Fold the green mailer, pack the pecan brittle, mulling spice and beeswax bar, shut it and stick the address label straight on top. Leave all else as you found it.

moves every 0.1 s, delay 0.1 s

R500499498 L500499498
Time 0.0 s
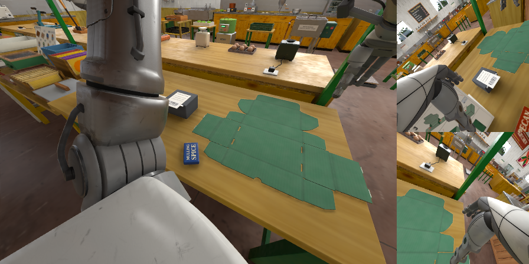C545 R601543339500600500578500562104t509490633i525612635m507613635r489613631e613509243 L435530378500600500422500438104t509510633i525388635m507387635r489387631e483462326 E552545

R500498499 L500498498
R500495499e499497502 L500494499e501497501
R499490499e500492502 L500490499e501492501
R499485498e500487501 L500485498e501486502
R499481498e500483501 L499482498e501483502
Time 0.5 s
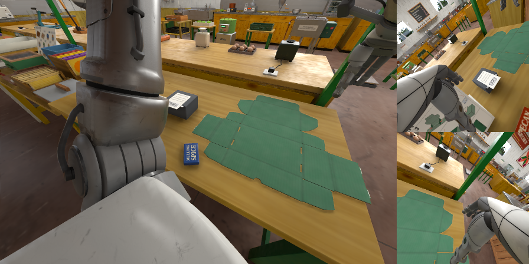C545 R601543339500600500578500562104t509490633i525612635m507613635r489613631e613508243 L435530378500600500422500438104t509510633i525388635m507387635r489387631e483461326 E552545

R500478498e499480501 L499477498e501480501
R500474498e499478501 L500474498e501479500
R500473498e498478502 L500473498e502479500
R500474498e498479502 L500474499e501480501
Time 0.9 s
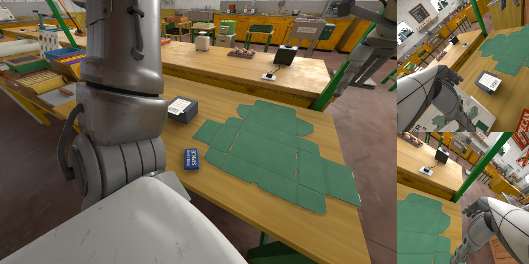C545 R601542339500600500578500562104t509490633i525612635m507613635r489613631e613507243 L435529377500600500422500438104t509510633i525388635m507387635r489387631e483460326 E552545

R500478499e499481502 L500478499e501480502
R499478499e499480502 L500478499e501479502
R499477499e499479501 L500477498e501479502
R500478498e500479501 L499477498e501479502
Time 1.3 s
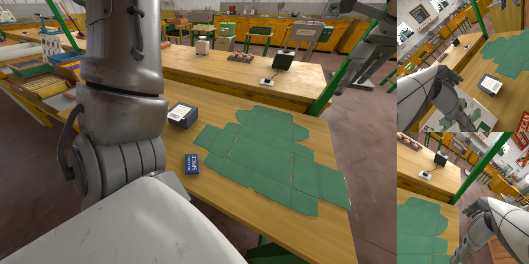C545 R601541339500600500578500562104t509490633i525612635m507613635r489613631e613507243 L435528378500600500422500438104t509510633i525388635m507387635r489387631e483460326 E552545

R500478498e500480501 L499478498e501479502
R500477498e500479501 L500477499e501479501
R500477498e499479502 L500477499e501479501
R500479498e500480501 L500478498e501480502
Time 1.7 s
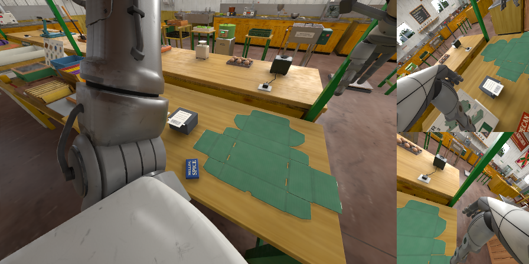C545 R601541339500600500578500562104t509490633i525612635m507613635r489613631e613507243 L435528378500600500422500438104t509510633i525388635m507387635r489387631e483460326 E552545

R500478498e499480502 L500477498e501480502
R499477499e499480502 L500477498e501480501
R499478499e499480502 L500478498e501480501
R499478498e499480502 L499478498e501480502
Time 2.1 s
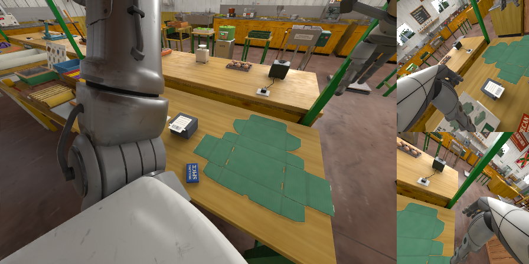C545 R601541339500600500578500562104t509490633i525612635m507613635r489613631e613507243 L435528378500600500422500438104t509510633i525388635m507387635r489387631e483460326 E552545

R500478498e500480501 L499479498e501480502
R500478498e500480501 L500478498e501479502
R500478498e500480502 L500477498e501479501
R500477498e500480502 L500477499e501479502
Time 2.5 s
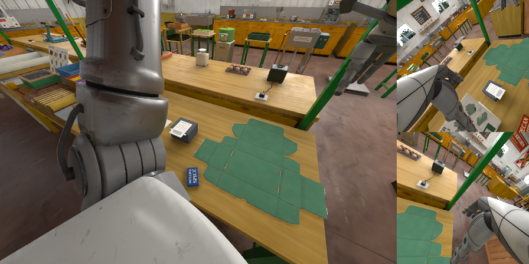C545 R601541339500600500578500562104t509490633i525612635m507613635r489613631e613507243 L435529377500600500422500438104t509510633i525388635m507387635r489387631e483460326 E552545

R500477498e499479502 L500477498e501479502
R500477498e499478502 L500477498e501479502
R500477498e499479502 L500477498e501479501
R499477498e499480502 L500477498e501479502
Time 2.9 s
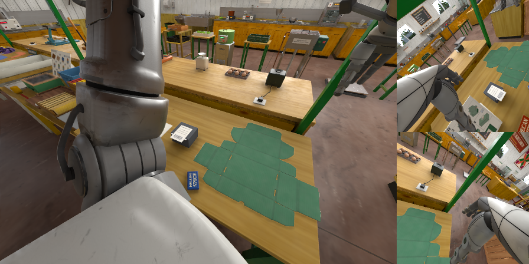C545 R601541339500600500578500562104t509490633i525612635m507613635r489613631e613507243 L435529377500600500422500438104t509510633i525388635m507387635r489387631e483460326 E552545

R499477498e499479502 L500476498e501479502
R500478498e499479502 L499477498e501479502
R500480498e500481502 L499480498e501480503
R500485498e501485502 L500485498e501482503
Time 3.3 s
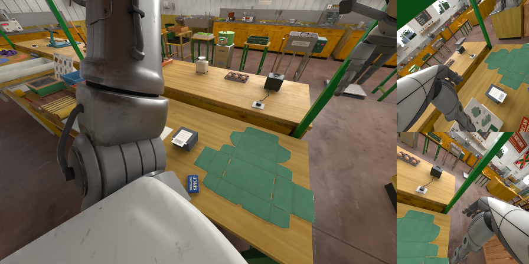C545 R601542339500600500578500562104t509490633i525612635m507613635r489613631e613507243 L435529377500600500422500438104t509510633i525388635m507387635r489387631e483460326 E552545

R500490498e500490502 L500490499e501488503
R500494499
L500497498
R499498498
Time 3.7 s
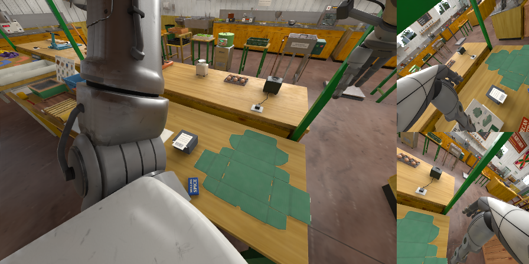C545 R601543339500600500578500562104t509490633i525612635m507613635r489613631e613509243 L435530378500600500422500438104t509510633i525388635m507387635r489387631e483462326 E552545

hold
hold
hold
E489501
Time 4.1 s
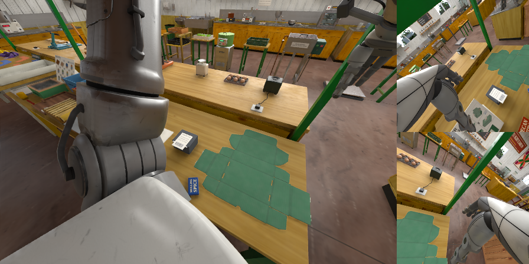C545 R601543339500600500578500562104t509490633i525612635m507613635r489613631e613509243 L435530377500600500422500438104t509510633i525388635m507387635r489387631e483462326 E552545

E464505
E429509
E396514
E372517
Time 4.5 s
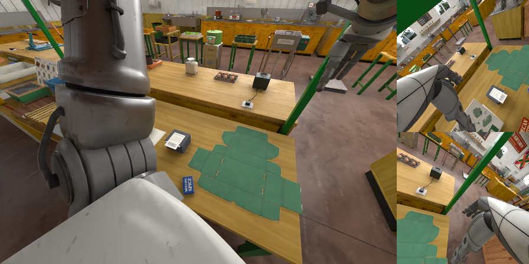C546 R588543350500600500571500571104t509490633i525612635m507613635r489613631e611509256 L418530369500600500429500429104t509510633i525388635m507387635r489387631e472461324 E545546

E363518
E371517
E393514
E429509
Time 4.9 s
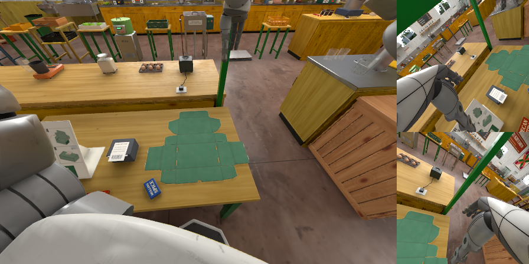C551 R505541380500600500519500598104t509490633i525612635m507613635r489613631e577507315 L354528300500600500481500402104t509510633i525388635m507387635r489387631e424460293 E511550

hold
hold
hold
hold
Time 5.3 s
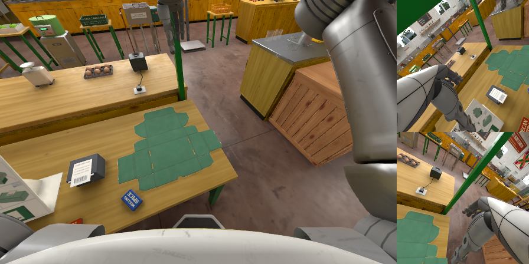C552 R477540378500600500500500600104t509490633i525612635m507613635r489613631e560507328 L343528273500600500500500400104t509510633i525388635m507387635r489387631e414459278 E500551

hold
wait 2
B497497504
B491489513
B483478525
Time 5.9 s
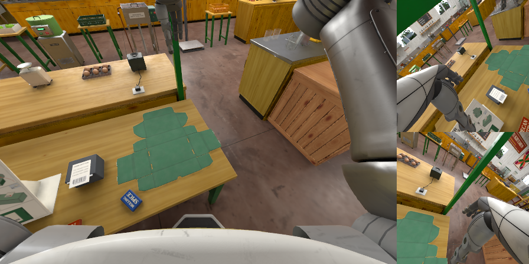C552 R477541378500600500500500600104t509490633i525612635m507613635r489613631e560506328 L343528272500600500500500400104t509510633i525388635m507387635r489387631e414459278 E500552

B476467536
L506496493 B470458545
B465452552
B463448557
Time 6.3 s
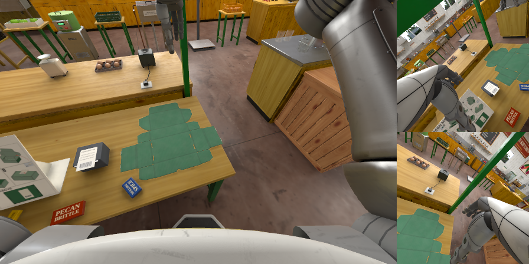C552 R478540377500600500500500600104t509490633i525612635m507613635r489613631e562506327 L344528271500600500500500400104t509510633i525388635m507387635r489387631e415459277 E500551

B462446560
B462446560
B464450556
B468455550
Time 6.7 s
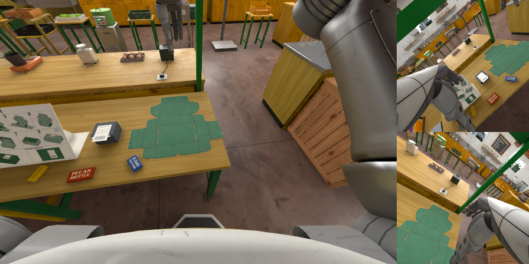C552 R477540378500600500500500600104t509490633i525612635m507613635r489613631e560507329 L344528272500600500500500400104t509510633i525388635m507387635r489387631e414459279 E500552

B473463541
B479472532
B486483520
B494493509
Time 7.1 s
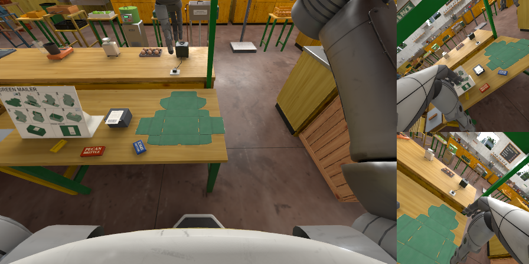C552 R476540379500600500500500600104t509490633i525612635m507613635r489613631e558507330 L343527273500600500500500400104t509510633i525388635m507387635r489387631e413460279 E500552

hold
hold
hold
hold
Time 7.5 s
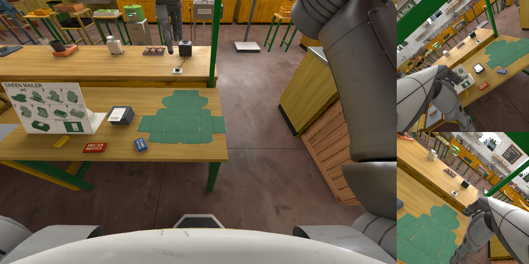C552 R477541379500600500500500600104t509490633i525612635m507613635r489613631e560507328 L343528272500600499500499400104t509510633i525388635m507387635r489387631e414459278 E500552

hold
hold
hold
hold
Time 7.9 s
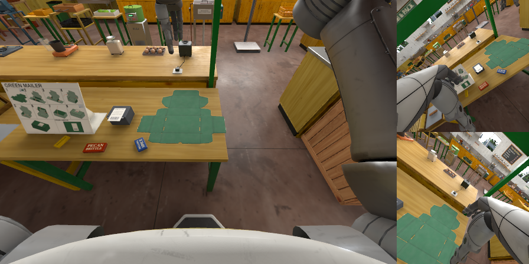C552 R477540378500600500500500600104t509490633i525612635m507613635r489613631e559507329 L343527272500600500500500400104t509510633i525388635m507387635r489387631e413459278 E500552

R500500500
hold
hold
L502499496500499500500
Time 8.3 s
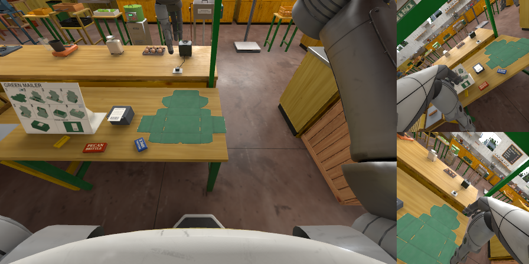C552 R477541378500600500500500600104t509490633i525612635m507613635r489613631e560507328 L343528272500600500500500400104t509510633i525388635m507387635r489387631e414459278 E500552

L501500495499497499500
L499500494497495499500
L499500492496493499500
L499500490495491499500e497509515
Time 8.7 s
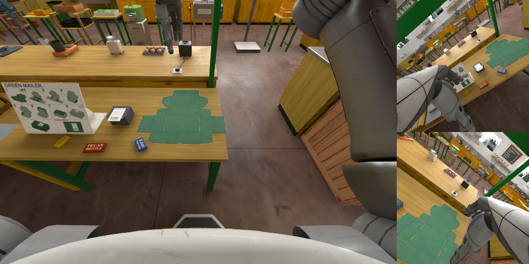C552 R477540378500600500500500600104t509490633i525612635m507613635r489613631e559507328 L343528270501600497505497400104t509510633i525388635m507387635r489387631e413460280 E500552

L499501487495488498500e496512518
L498500485494486498500e495513519
L498500483493484498500e495514520
L499498481492483498500e495517522
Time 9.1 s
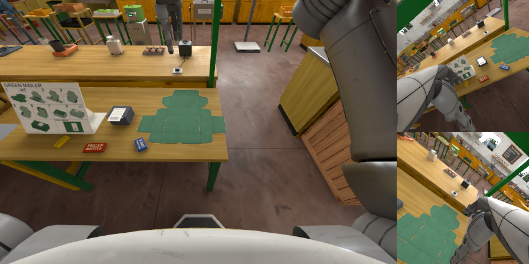C552 R477540378500600500500500600104t509490633i525612635m507613635r489613631e559506328 L342528265505599490522489403104t509510633i525388635m507387635r489387631e411465287 E500552

L499497480491481499500e494520524
L499496479491478500500e493522526
L500494479491476501500e493524527
L501492478490475502500e492527527
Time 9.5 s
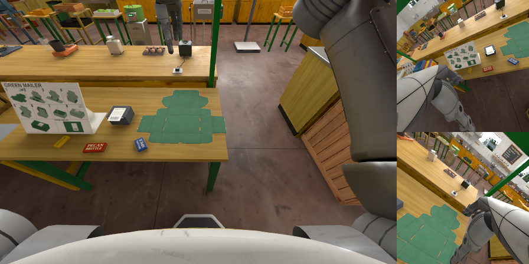C552 R477540378500600500500500600104t509490633i525612635m507613635r489613631e560507328 L341528257511597480549477416104t509510633i525388635m507387635r489387631e409473296 E500552

L502489478489473503500e491531528
L502486479490472504500e490534528
L503483481490471506500e489537527
L505480483489470509500e489541527
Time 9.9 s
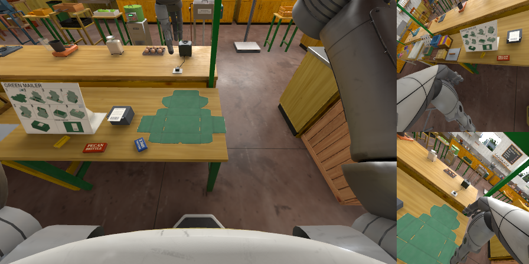C552 R477541378500600500500500600104t509490633i525612635m507613635r489613631e560507328 L342523248516595472578471445104t509510633i525388635m507387635r489387631e404486306 E500552

L506478485489469512500e488544526
L508476489490469514500e487547524
L509473493490470516500e486550521
L510471498489471519500e485554518
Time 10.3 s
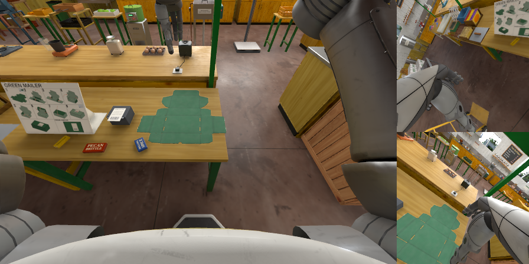C552 R477541378500600500500500600104t509490633i525612635m507613635r489613631e560507328 L344514243513593465598482489104t509510633i525388635m507387635r489387631e399504315 E500552

L511470503489472522500e484557515
L512470509489474525500e484559512
L514470516489476528500e483561507
L515472523489479531500e482564502
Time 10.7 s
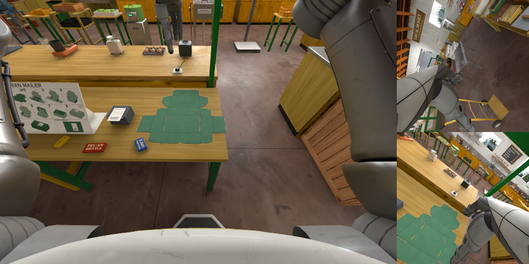C552 R477540378500600500500500600104t509490633i525612635m507613635r489613631e560506328 L347503244501589455596511524104t509510633i525388635m507387635r489387631e394520319 E500552

L515475530489482533500e482565497
Re498502501 L516478537489486534500e482565492
L517483544488490535500e483565487
L517490551487495536500e483565481
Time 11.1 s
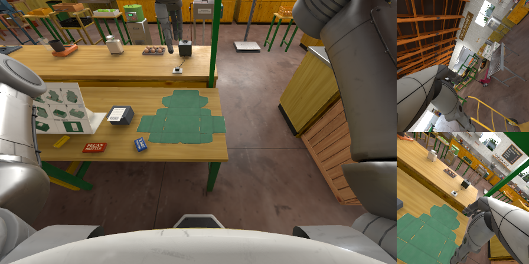C552 R477540378500600500500500600104t509490633i525612635m507613635r489613631e559506328 L351491256475575439570557542104t509510633i525388635m507387635r489387631e386546318 E500552

L516499556486500536500e484565475
L516508561486504535500e482562468
L516518564485508533500e484559463
L516529565484513531500e486557459
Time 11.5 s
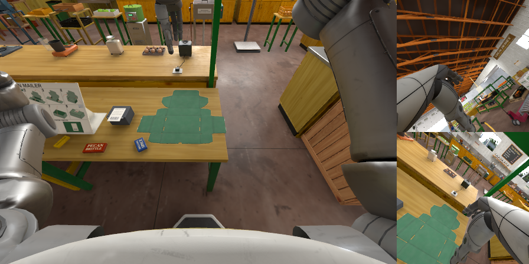C552 R477540378500600500500500600104t509490633i525612635m507613635r489613631e559507328 L357490283442535427525594525104t509510633i525388635m507387635r489387631e377578304 E500552

L516540564483517528500e488553454
R502499498 L515552562483521525500e488549449
L515564558482524521500e489544445
L514577554481528516500e491540441
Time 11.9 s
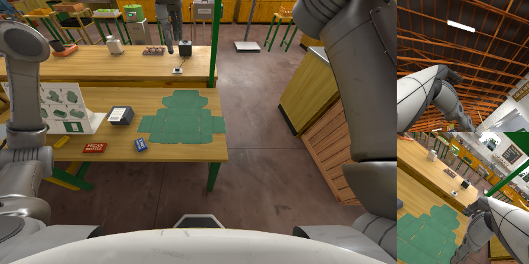C552 R477540378500600500500500600104t509490633i525612635m507613635r489613631e560507328 L362506310419490442488599499104t509510633i525388635m507387635r489387631e371599282 E500552

L512593557477534509500e493535438
L508610571471541496500e496526446
L504610584468540482500e500514472
L504592587468533474500e503502501
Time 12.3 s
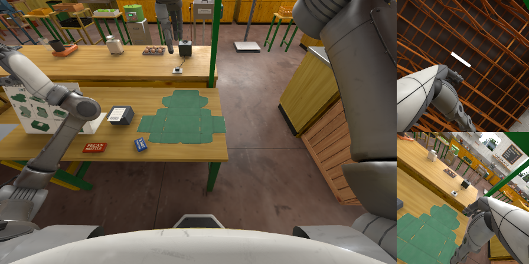C552 R477540378500600500500500600104t509490633i525612635m507613635r489613631e560507328 L366546340404474497475593473104t509510633i525388635m506387635r489387631e369609262 E500552

L508572584471526473500e504494521
L514560578473522474500e504490530
L520554570474520475500e504487533
L525551562475519477500e504485532
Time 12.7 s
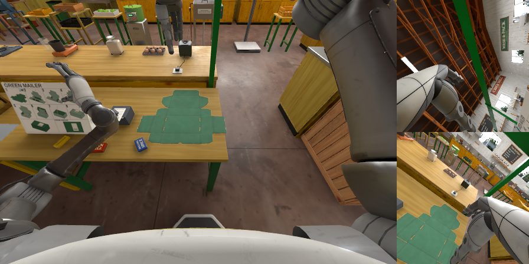C552 R477541378500600500500500600104t509490633i525612635m507613635r489613631e560507328 L368576372405510531492584446104t509510633i525388635m506387635r489387631e370607268 E500552

L528550554477518478500e504483531
L531549546478516479500e504482530
L533547539479514479500e505482529
L534543532480513480500e505481527
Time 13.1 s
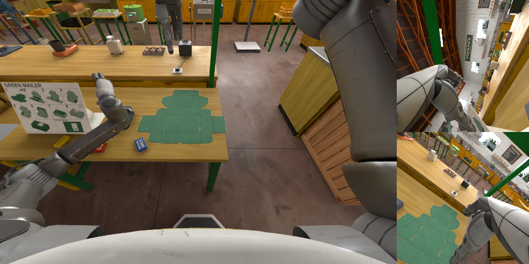C552 R477540378500600500500500600104t509490633i525612635m507613635r489613631e560507328 L379601395423549541499563422104t509510633i525388635m506387635r489387631e372602280 E500552

L533539525481512481500e504481525
L532535519482510482500e504481523
L531532514484509482500e505481523
L529527510485507483500e505481521
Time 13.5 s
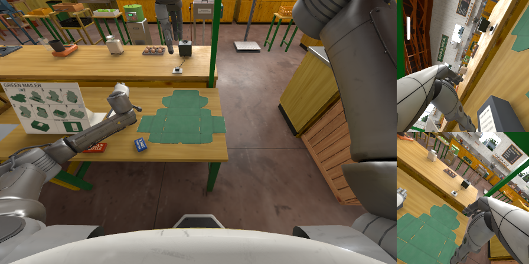C552 R477540378500600500500500600104t509490633i525612635m507613635r489613631e559507328 L393622405446577533499538408104t509510633i525388635m506387635r489387631e374595290 E500552

L527523506486506484500e505482519
L525520504487505486500e505482518
L522518501488504487500e505484516
L519515499489502487500e505485515
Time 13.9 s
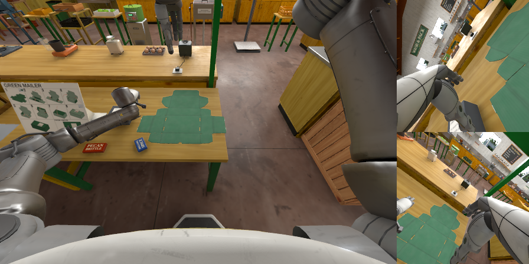C552 R477540378500600500500500600104t509490633i525612635m507613635r489613631e560507328 L406636408469594516498516401104t509510633i525388635m506387635r489387631e376586298 E500552

L518512498490501488500e505487512
L516510497491501489500e506488513
L515508497492500490500e505488511
L513505497493500491500e505490510
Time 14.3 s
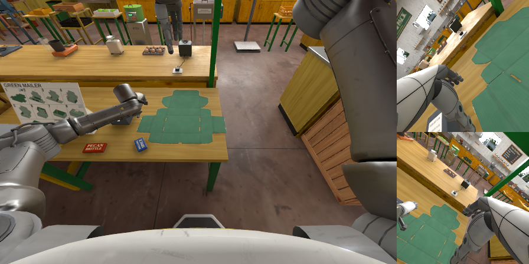C552 R477540378500600500500500600104t509490633i525612635m507613635r489613631e559507328 L413642407485599503498502400104t509510633i525388635m506387635r489387631e377580303 E500552

L511505497494500493500e506494509
L508503497495499494500e505493508
L507502497496499495500e504493507
L506500497497499496500e503494505
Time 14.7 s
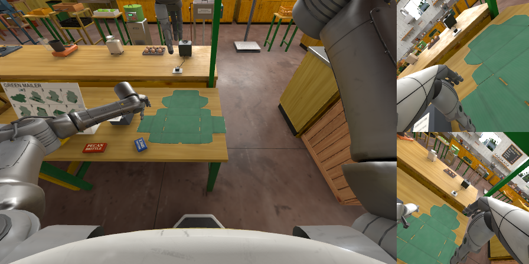C552 R477540378500600500500500600104t509490633i525612635m507613635r489613631e559506328 L418644405495600494498494400104t509510633i525388635m506387635r489387631e378577305 E500552

L505501497498500497500e504498505
L504499499499500497500e503497504
Le504501504
L501499499
